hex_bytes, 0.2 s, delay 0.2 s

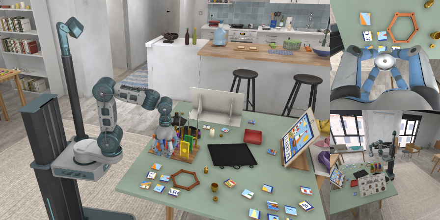R -1 775 1057, 0 100 0, 43 0 -90, 52, tips 0 -35 157, 36 0 157, 0 36 157, -36 0 157. Base. Camera 1801, 0 45 89, 100 0 0

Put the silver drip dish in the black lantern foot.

800800800800800800C438008008008008008008008008008008008009D981795B
